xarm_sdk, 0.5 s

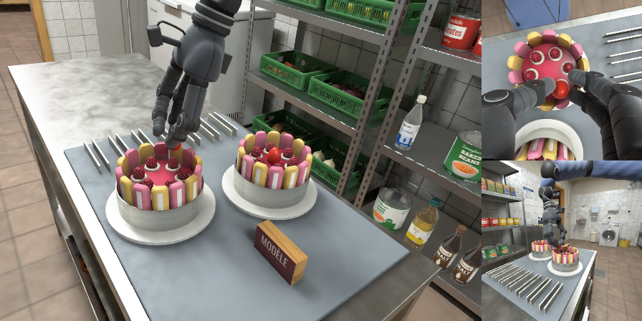R 635 -3 150, -33 12 -94, 35 94 0, 16, tips 0 -20 176, 15 17 177, -15 19 178. Base. Camera 370 -438 434, 59 59 -55, 74 -66 9
arm.set_servo_cartesian([634.9, -2.9, 150.3, -179.7, -20.4, 159.4])
arm.set_gripper_position(89)
arm.move_thumb(0.0, -20.2, 176.0)
arm.move_index(15.2, 17.4, 177.2)
arm.move_middle(-15.2, 19.3, 178.3)
base.move(0.0, 0.0, 0.0)

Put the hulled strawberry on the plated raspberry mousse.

arm.set_servo_cartesian([602.0, -16.3, 149.8, -179.3, -21.3, 161.7])
arm.set_gripper_position(8)
arm.move_thumb(0.0, -17.8, 174.8)
arm.move_index(15.2, 17.8, 177.2)
arm.move_middle(-15.2, 13.6, 176.4)
